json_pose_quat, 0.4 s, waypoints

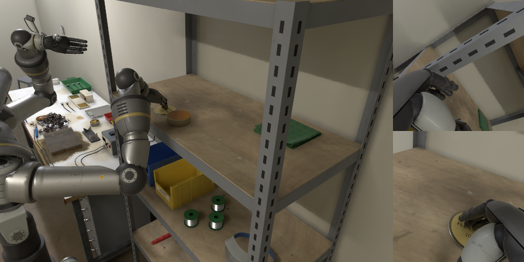R 558 -86 1389, 7 42 -91, 99 -9 4, 81, tips 13 -10 103, 18 89 104, 3 90 105, -10 93 102, -24 88 86. L 392 159 1611, 29 -95 8, -92 -26 29, 81, tips 13 10 103, 18 -89 104, 3 -89 105, -11 -90 102, -24 -88 86. Camera 83 -1015 1848, 52 70 -48, 80 -60 0
{"right": {"position": [0.558, -0.086, 1.389], "rotation": [0.133, -0.719, -0.660, -0.172], "gripper": 0.081, "thumb": [0.013, -0.010, 0.103], "index": [0.018, 0.089, 0.104], "middle": [0.003, 0.090, 0.105], "ring": [-0.010, 0.093, 0.102], "little": [-0.024, 0.088, 0.086]}, "left": {"position": [0.392, 0.159, 1.611], "rotation": [0.520, 0.598, -0.316, 0.521], "gripper": 0.081, "thumb": [0.013, 0.010, 0.103], "index": [0.018, -0.089, 0.104], "middle": [0.003, -0.089, 0.105], "ring": [-0.011, -0.090, 0.102], "little": [-0.024, -0.088, 0.086]}}

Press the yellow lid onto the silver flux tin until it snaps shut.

{"right": {"position": [0.528, -0.097, 1.379], "rotation": [0.081, -0.667, -0.719, -0.174], "ring": [-0.013, 0.083, 0.103]}, "left": {"position": [0.393, 0.159, 1.611]}}
